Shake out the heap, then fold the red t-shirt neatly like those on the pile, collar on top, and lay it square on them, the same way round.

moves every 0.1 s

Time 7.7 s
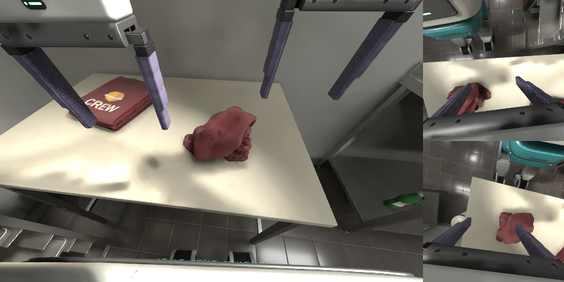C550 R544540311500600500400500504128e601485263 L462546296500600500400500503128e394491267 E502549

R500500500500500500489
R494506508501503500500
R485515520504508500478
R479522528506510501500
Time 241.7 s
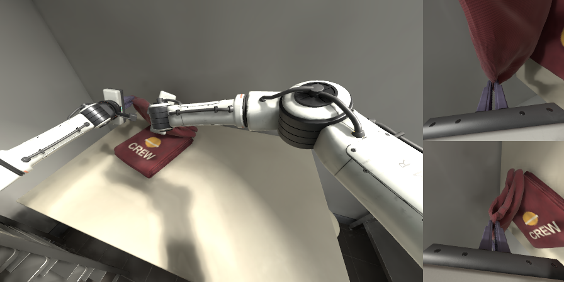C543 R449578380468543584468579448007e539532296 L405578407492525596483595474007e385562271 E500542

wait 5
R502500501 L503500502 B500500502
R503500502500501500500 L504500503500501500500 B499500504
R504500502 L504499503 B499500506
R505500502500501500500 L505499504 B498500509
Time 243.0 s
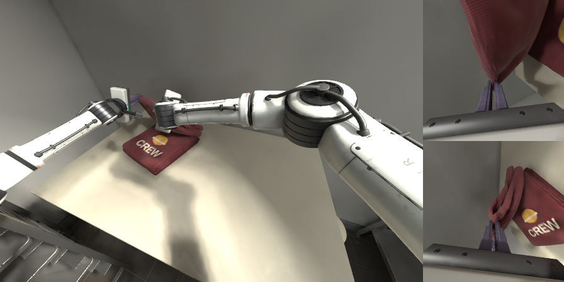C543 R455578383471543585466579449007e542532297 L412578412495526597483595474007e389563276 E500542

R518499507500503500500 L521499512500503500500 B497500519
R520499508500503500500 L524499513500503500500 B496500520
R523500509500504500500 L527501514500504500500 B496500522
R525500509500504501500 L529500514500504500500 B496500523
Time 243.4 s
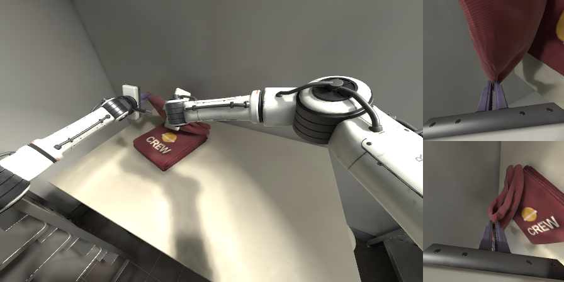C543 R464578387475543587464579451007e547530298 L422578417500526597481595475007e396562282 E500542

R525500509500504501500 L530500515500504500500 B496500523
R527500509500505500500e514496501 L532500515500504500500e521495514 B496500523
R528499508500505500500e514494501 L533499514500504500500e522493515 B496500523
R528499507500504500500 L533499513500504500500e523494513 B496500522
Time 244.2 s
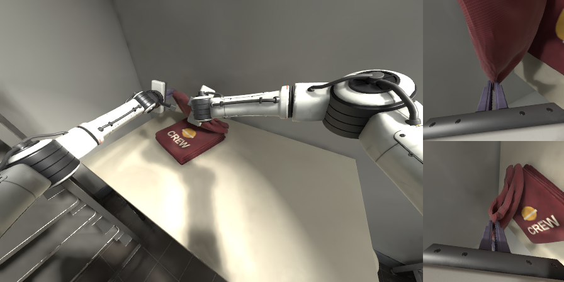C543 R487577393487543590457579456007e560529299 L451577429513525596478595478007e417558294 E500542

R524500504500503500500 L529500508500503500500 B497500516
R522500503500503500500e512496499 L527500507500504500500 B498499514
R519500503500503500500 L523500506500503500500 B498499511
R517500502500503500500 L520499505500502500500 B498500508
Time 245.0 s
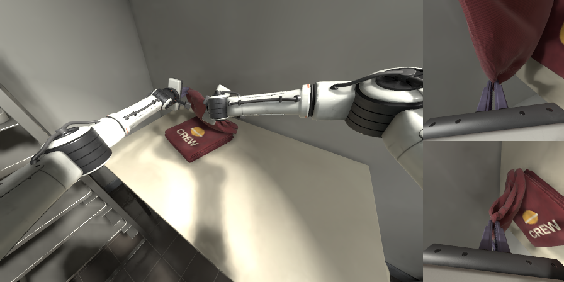C543 R502577395494543590454579460007e569527298 L469577434521525594477595480007e434554298 E500542

R505500499 L506499500
R502500500 L502499500
hold
hold
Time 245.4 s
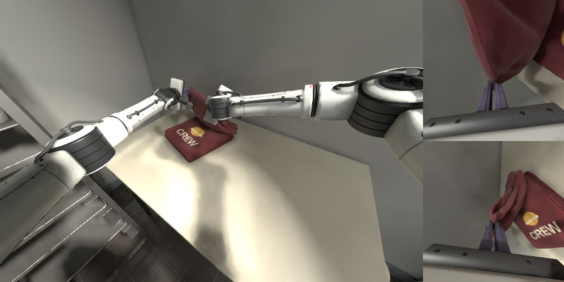C543 R504577395495543590453579460007e570528298 L470577434521525594477595480007e436553298 E500542

L501500500
hold
L500500500
hold
L500500500
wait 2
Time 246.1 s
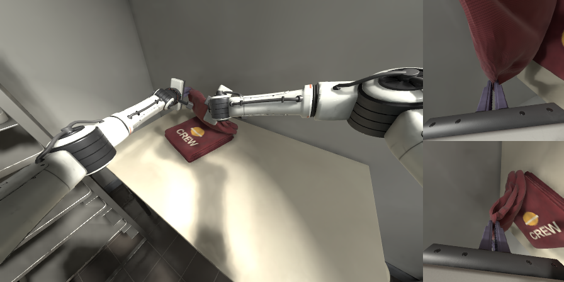C543 R504578395495543590453579460007e570528298 L470577434521525594477595480007e436553298 E500542

hold
R494507495499501500500 L494507495498501502500
R488513491497503499500 L488513490496501503500
R485516489497504499500 L485517489496501504500
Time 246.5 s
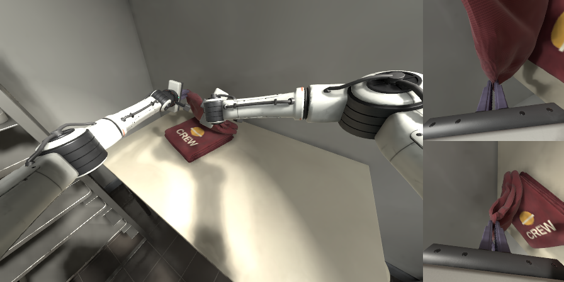C543 R500581393498545589453578459007e567529299 L467581431521529593473594477007e431554298 E500542

R485516488497504499500 L486516489496501504500
R487516489497504499500 L487516489496501504500
R487515489497503499500 L487516489496502504500
R486516489497503499500 L486517488496502504500
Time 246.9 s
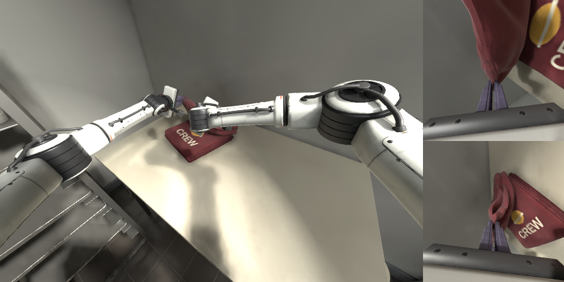C543 R495588388503549587452577458007e559532299 L461588427521536591467590472007e422557295 E500542

R486516489497504499500 L486517488495501504500
R486517489497503500500 L487517489495501504500
R487518489e485507499 L487518490496501504500
R488519490498501501500 L487519490496500504500
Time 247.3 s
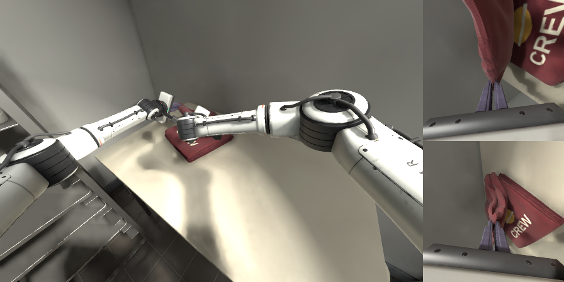C543 R488596383506552585451576458007e551536299 L455596422520543588461586467007e415558293 E500542

R487520490498501501500 L488519490496500504500e490500496
R488519490498501500500 L487519490496501504500e490499496
R488519489498501500500 L488519490496501504500e491500496
R487519489498501501500 L487520489495500504500
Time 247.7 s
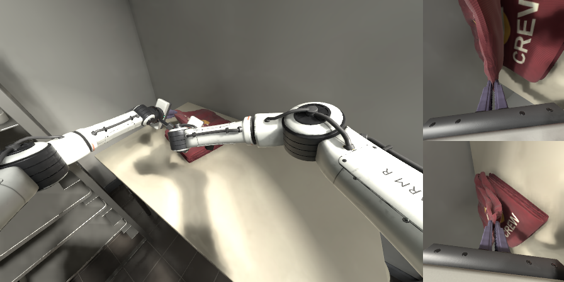C543 R484604379508554584450574456007e545541298 L450604418518548586457582463007e411558291 E500542

R488519490498501501500 L489519489495500504500
R490517492498501501500 L489517491496501504500
R491516492 L491517493496501504500
R491516493499500501500 L492516493496500504500
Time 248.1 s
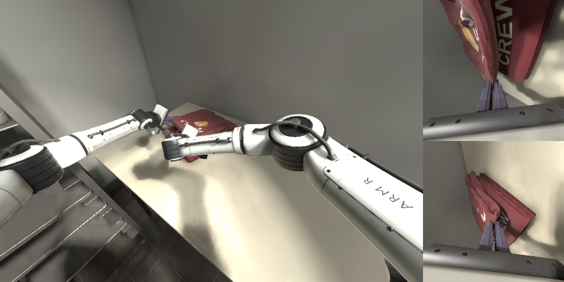C543 R479612375508557582448573455007e540546296 L445612414515555582451576457007e409559290 E500542

R492516493499500502500 L492515493496500504500
R492515493 L491515493496501504500
R492516493499500501500 L491516493496501504500
R491517492498500502500 L491518492495501504500
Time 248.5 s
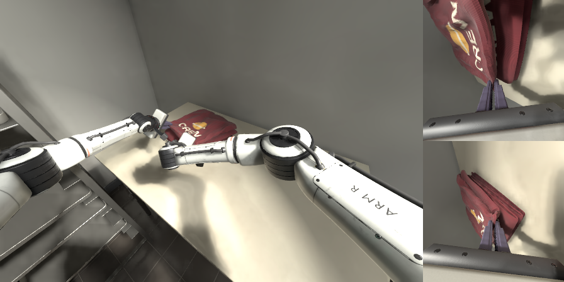C543 R475620372507558581446571454007e536551295 L441619411513561578446570454007e408560289 E500542

R490517492497499503500 L491518492495501504500
R494511495e495503499 L494511495
L498504498498500501500e500496500
R499500500500500501500
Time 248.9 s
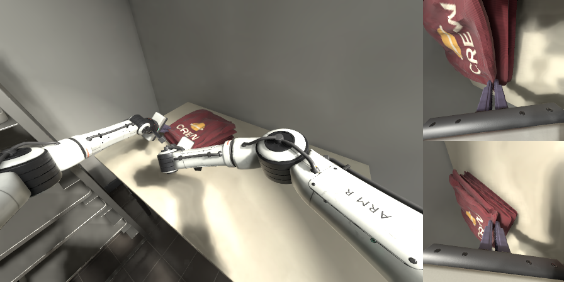C543 R473623370505560580445569452007e535553294 L439623409511564576444567451007e408560289 E500542

R500500500
hold
hold
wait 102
R499501497501500499500 L498501499502500499500
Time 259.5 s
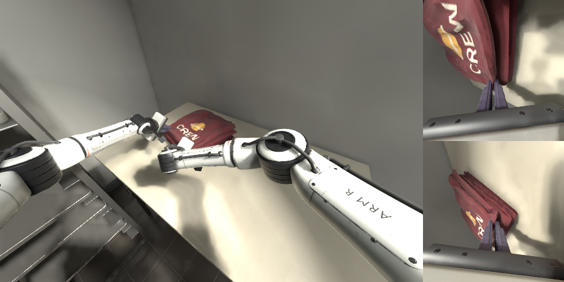C543 R473623370505560580444568452007e535553294 L439623409511565575444567451007e408560290 E500542

R498502494502500498500 L497502498503500497500
R497503492502500497500 L496503497503500497500
R498502493502500497500e497507497 L497502497502500497500
L498501498501500498500
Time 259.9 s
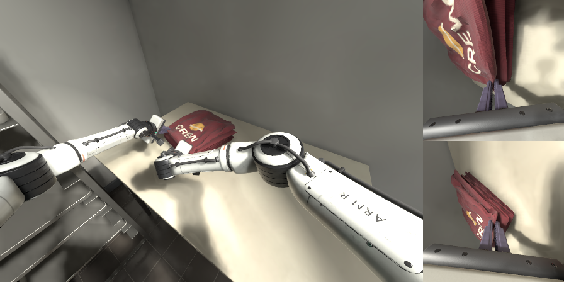C543 R472624367507557582447572455007e533555293 L438624408514561578447571454007e405562287 E500542

hold
hold
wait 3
L499501500
hold
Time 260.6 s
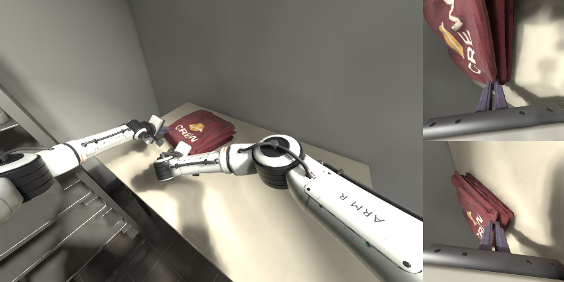C543 R472624367507557582447572455007e533555293 L438624408514560578447572454007e404562287 E500542

L500501500
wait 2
R500499499500500500517 L500499500500500500517
L500498500
R500499500
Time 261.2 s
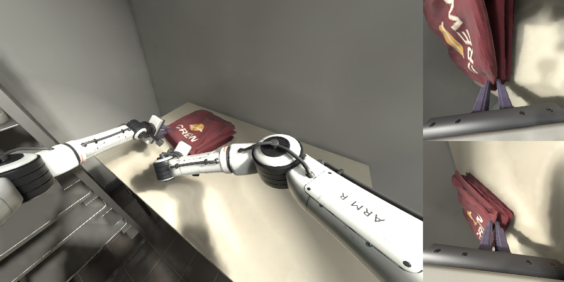C543 R472624367508557582448572455007e533555293 L438624408515560578447572454018e404562287 E500542

R500499498500500500519 L499499499500500500507
R498497489 L495497490
R496493478 L491493479
R500485470 L492485474
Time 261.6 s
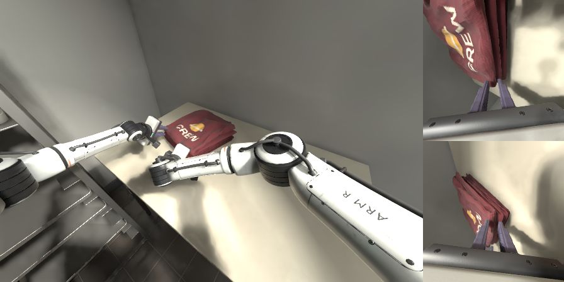C543 R471622362507557582448572455026e534554293 L436623403514560578447572454025e398562283 E500542

R506479468500500500504 L497479473500500500504
R510477468e512482507 L500476473
R510478470e509483505 L499478475
R506486481 L499486485
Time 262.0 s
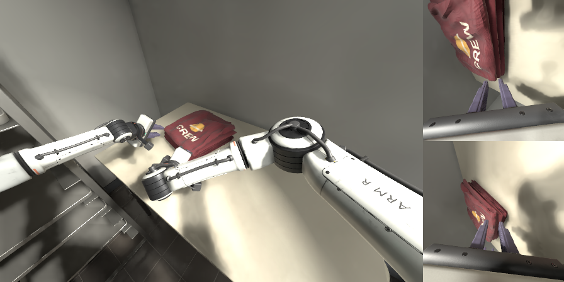C543 R474613348507557582448572455030e540548296 L434613392514560579447572454029e387559275 E500542

hold
hold
R500500501
hold
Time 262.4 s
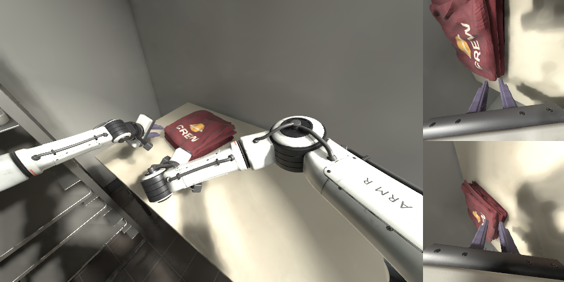C543 R475613347507557582448572455030e540547296 L435613391514560578447572454029e386558275 E500542

L500499500500500499503
L501494503499496495500
L501487507497492490505
L502484509495490487500
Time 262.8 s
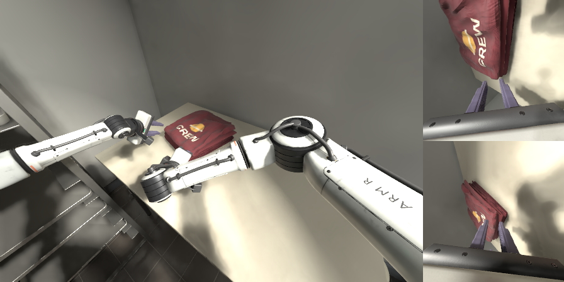C543 R475612347507557582448572455030e540547296 L435609393514561578459575448034e387558275 E500542

L502484509495489486503
L502484509495489486500
L502484509495489487500
L502483509496489487500e506493508
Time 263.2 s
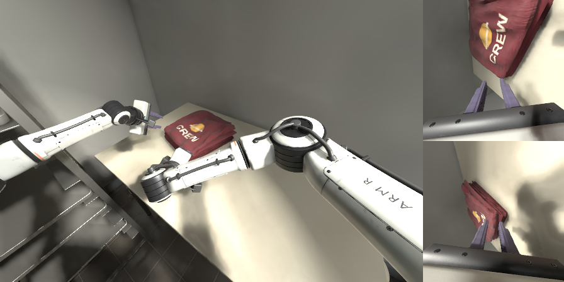C543 R475612347507557582448572455030e540547296 L436602396515564575484577438037e390556279 E500542

L501484509496489487505
L502484509496489487500
L502484509495489487500
R500500500 L502484509495489487500
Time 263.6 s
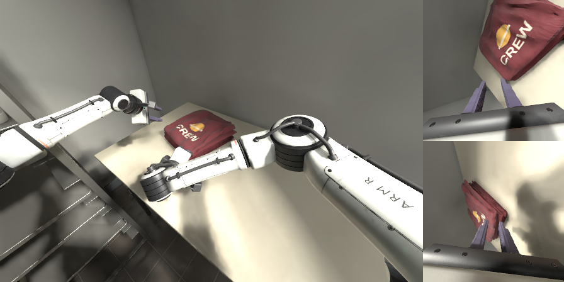C543 R475612347507557582448572455030e540547296 L437594400516567573511572432042e394553283 E500542

L502484509496489487505
L502484508496489487500
L501483509496489486500
L502484509495490486500
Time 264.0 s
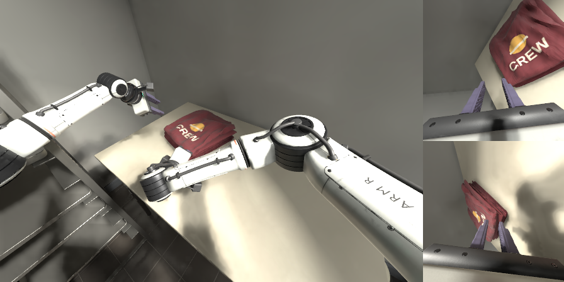C543 R475612347507557582448572455030e540547296 L437587404518568571537562431047e398551286 E500542

L502484509495490487505
L503483509496489487500
L503484509496489487500
L502483509496489487500
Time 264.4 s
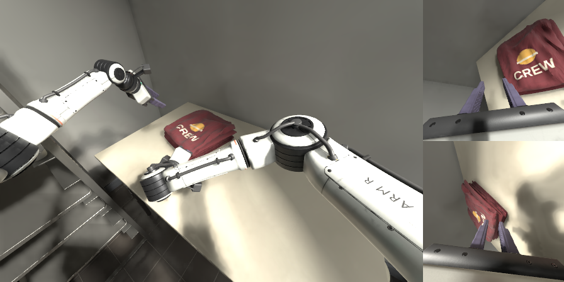C543 R475612347507557582448572455030e540547296 L439580408520569569559548435052e404548290 E500542

L502484509495489487505
L502484509495489487500
L502483509496489487500
L502483509496489487500
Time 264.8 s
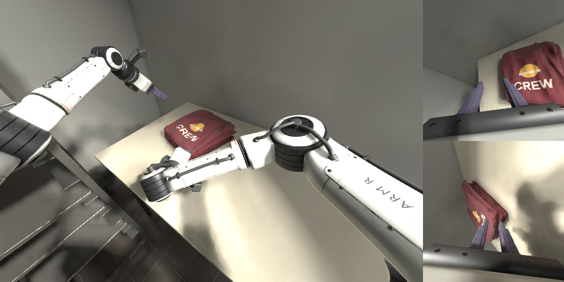C543 R475612346507557582448572455030e540547296 L439573412523570568575532442057e411543294 E500542

L501484509496490488500
L501490506498493492500
L501497502499497497503
hold
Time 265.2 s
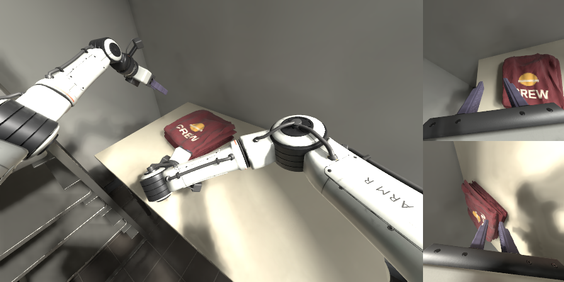C543 R475612347507557582448572455030e540547296 L440569414525570567584519449057e416539296 E500542

hold
L499500500
hold
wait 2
R508498507498495495500
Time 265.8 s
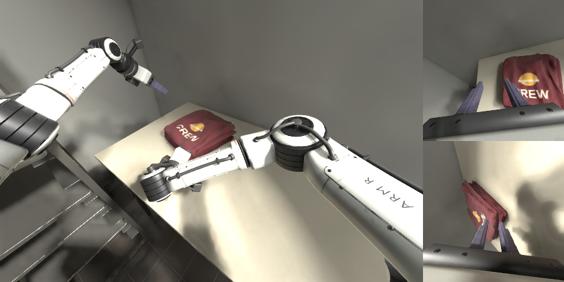C543 R475612347507557582448572455030e540547296 L440569414524570567584519449060e416539296 E500542

R516496515497490490503
R520495519497488489500
R519495519496488489505
R519495518496488488500e521481503
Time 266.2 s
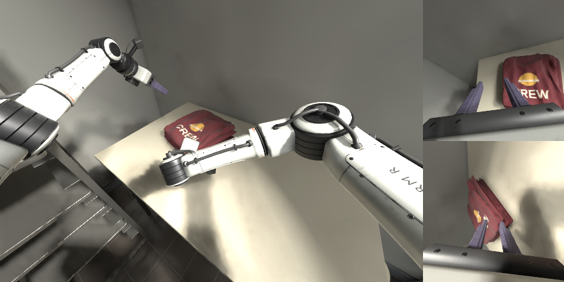C543 R483610354503560580468576444035e550540299 L440569414524570567584519449060e416539296 E500542

R519495518497488488500e520482502
R520495518497489489500e520485501
R520495518496489489503e519485500
R519495518496488488500e518485499
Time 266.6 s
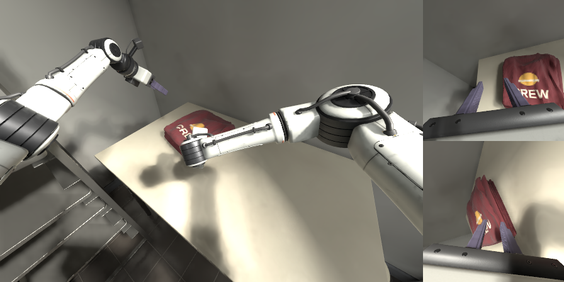C543 R491608362500564577492576436038e559533299 L440569414524570567584519449060e416539296 E500542

R520494518496488488500
R520495518496488489500
R519496519497488489504
R518501521497488488500
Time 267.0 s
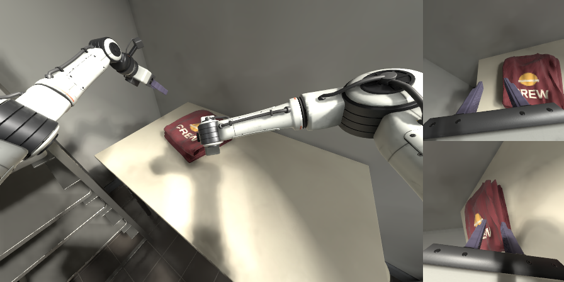C543 R500606370498569573518572433042e566528299 L440569414524570567584519449060e416539296 E500542

R517504523497489488500
R516506523496489489500
R516506524496488489503
R516506524497488489500
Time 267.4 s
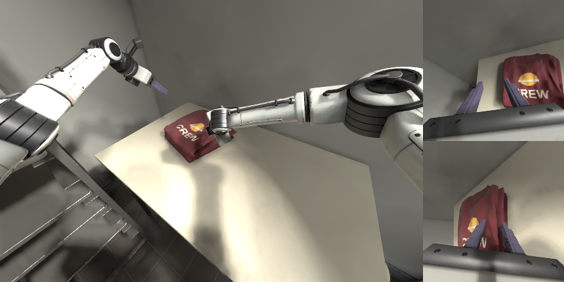C543 R507608380498573568541563434045e567528298 L440569414524570567584519449060e416539296 E500542

R516506524497488488500
R516506523497488488500
R517506523497488489503
R517507523497488489500
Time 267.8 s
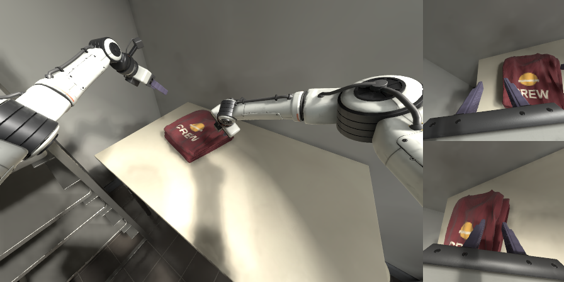C543 R515610391499577564562551440048e566531299 L440569414524570567584519449060e416539296 E500542

R515505522497489489500
R509503513498493493500
R503501504
hold
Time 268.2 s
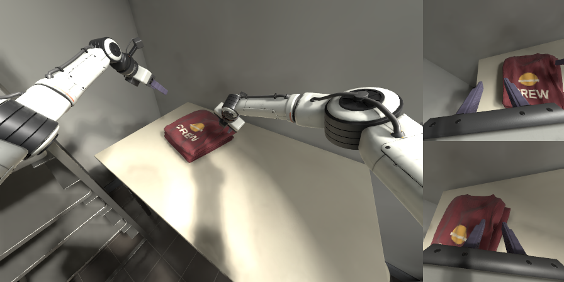C543 R519612397500579561573542446048e563535299 L440569414524570567584519449060e416539296 E500542

hold
R500510505
R499519509
R499524509
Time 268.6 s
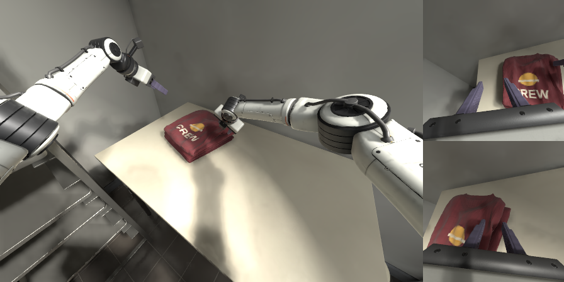C543 R519615398500579561573542446048e561539300 L440569414524570567584519449060e416539296 E500542

R499522509500500500486
R499514506
R498506503501500500472
R498502503
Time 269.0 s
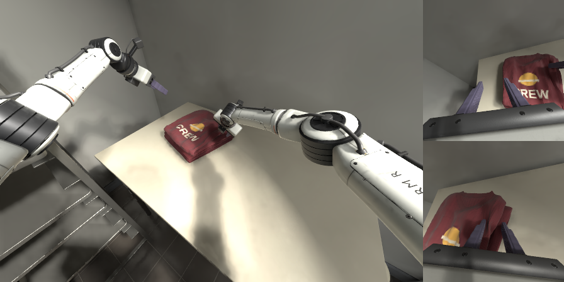C543 R518623401500579561573542446034e556546299 L440569414524570567584519449060e416539296 E500542

R498503503500500500490
R497504503500500500492
R498504502
hold
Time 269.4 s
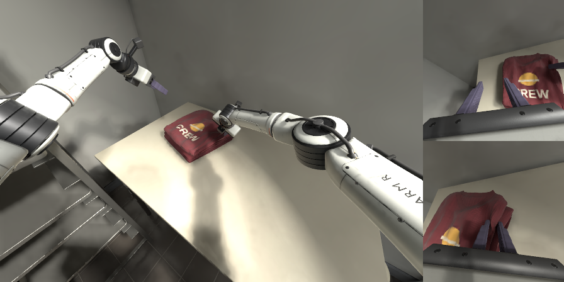C543 R517624402500579562573542446024e553548299 L440569414524570567584519449060e416539296 E500542

R500501501
R500500501500500500494
R500500500500500500494
hold
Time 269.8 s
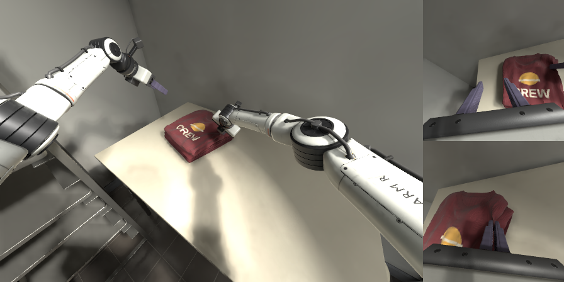C543 R517624403500579562573542446005e553549299 L440569414524570567584519449060e416539296 E500542

hold
hold
R500500500500500500490
hold
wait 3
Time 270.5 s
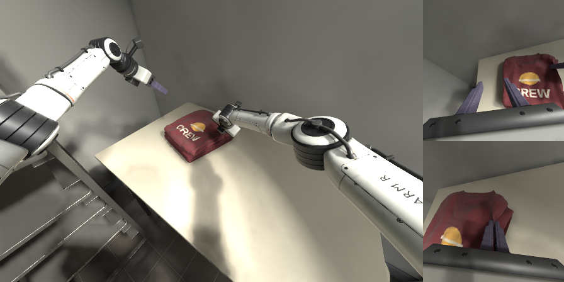C543 R517624403500579562573542446004e553549299 L440569414524570567584519449060e416539296 E500542

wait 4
R500501501
hold
hold
hold
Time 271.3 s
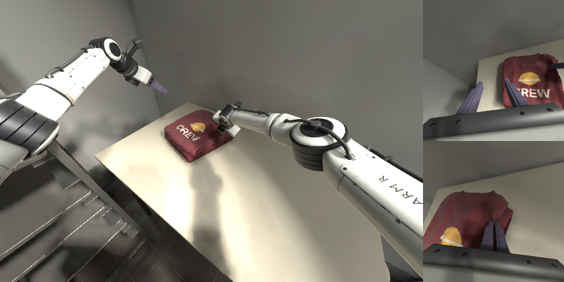C543 R517624403500579562573542446004e552549299 L440569414524570567584519449060e416539296 E500542

R502496498
R504493496e510487503
R505495494
R504498493
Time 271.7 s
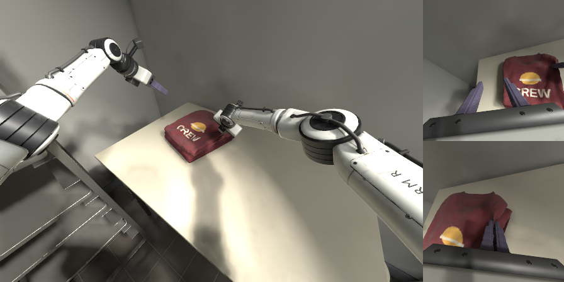C543 R519623401500579562573542446004e556545299 L440569414524570567584519449060e416539296 E500542

R505500493
R505500493
hold
hold
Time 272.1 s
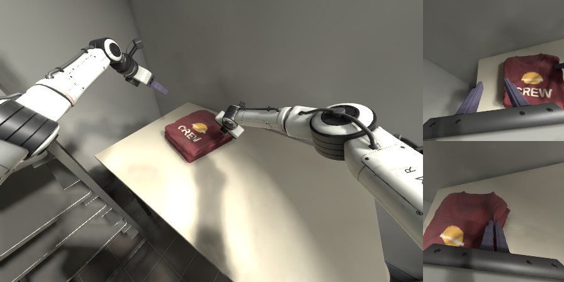C543 R520623399500579562573542446004e560543300 L440569414524570567584519449060e416539296 E500542

R500500500
hold
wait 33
R496503503
R493505505
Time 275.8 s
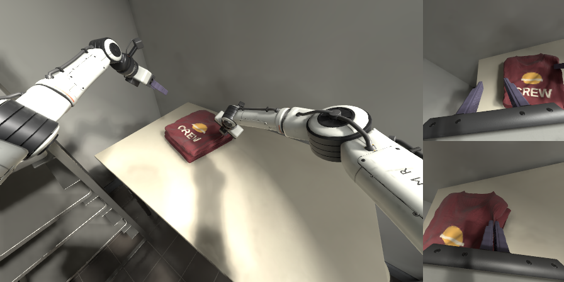C543 R519623399500579562573542446004e559544299 L440569414524570567584519449060e416539296 E500542

R494504504
hold
R500500500500500500500
hold
R500500500500500500516
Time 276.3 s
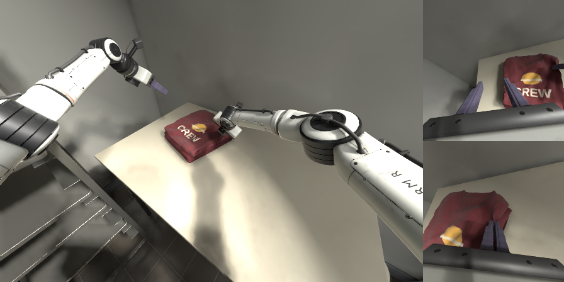C543 R518624400500579562573542446004e556545299 L440569414524570567584519449060e416539296 E500542

R500499500
R500498500
hold
R500498499
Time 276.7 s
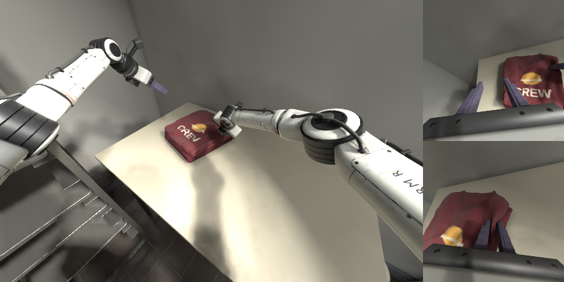C543 R518624400500579562573542446020e557545299 L440569414524570567584519449060e416539296 E500542

R501490495
R504481489
R517475483e531468500
R527474481e538465496
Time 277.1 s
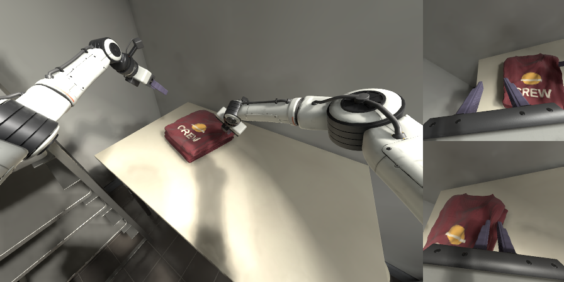C543 R523614395500578562573542446020e565536299 L440569414524570567584519449060e416539296 E500542

R520483487
R507495495
hold
hold
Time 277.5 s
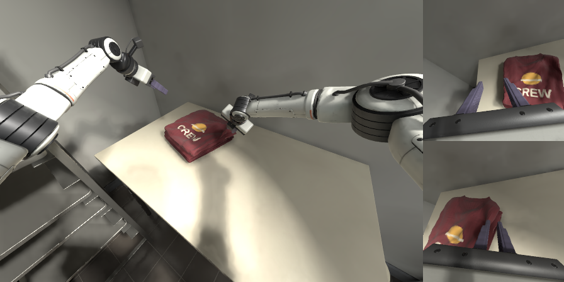C543 R526612392500579562573542446020e572530298 L440569414524570567584519449060e416539296 E500542

hold
hold
R508491486500500500515 L507499491500500500506e485503495
R517482473500500500528 L513498482500500500513e474506490
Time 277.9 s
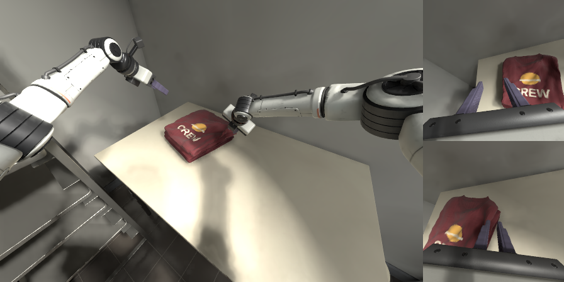C543 R527611390500579562573542446020e574528297 L441568413524570567584519450060e414539295 E500542

R521477467 L516498476
R520480467499500500540e538485485 L516498477500500500519
R518482471e535491485 L515499480
R517483474 L516500482500501500500e496517498
